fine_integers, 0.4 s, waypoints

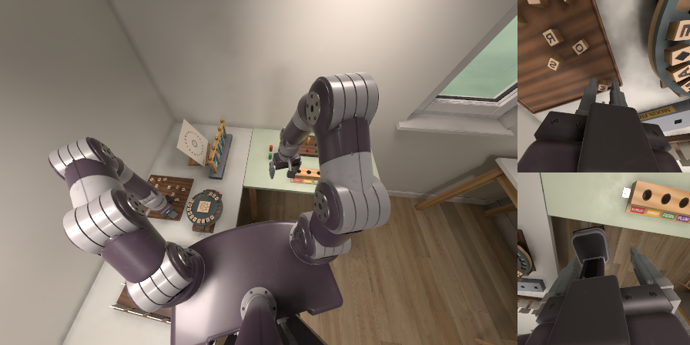R 358 -208 1009, 0 0 -100, 0 -100 0, 94. L 358 330 840, 0 0 -100, -79 -61 0, 27. Base. Camera 8 -15 1649, 50 -12 -86, -23 -97 0
35757,-20757,100861,31415,2,-29,9400,35780,32993,84028,28201,-13809,-32,2696,0,0,0

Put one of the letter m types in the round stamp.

35741,-20751,100863,31419,1,-17,9400,35810,32950,82759,28225,-13819,-1,2696,2,16,-6
